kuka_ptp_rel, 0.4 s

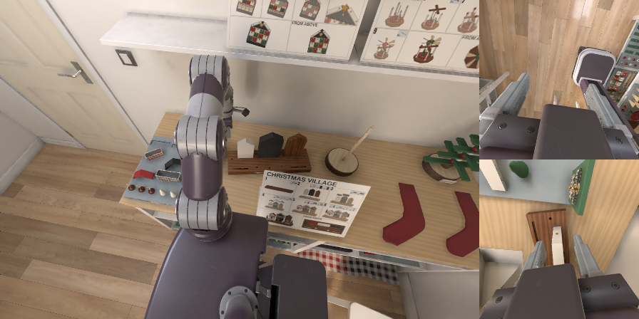R joints 83 43 23 80 0 34 -100, 114 -637 247, 0 -1 -100, 29 -96 1, 47. L joints 48 19 21 107 0 33 -48, 300 453 341, 0 0 -100, 0 -100 0, 94. Torso joints 882. Base. Head -80 59. Camera -47 -68 962, 9 -51 -86, -98 -17 0

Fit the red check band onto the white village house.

SET_base({forward 119.3, left 13.0, turn_left 0.26})
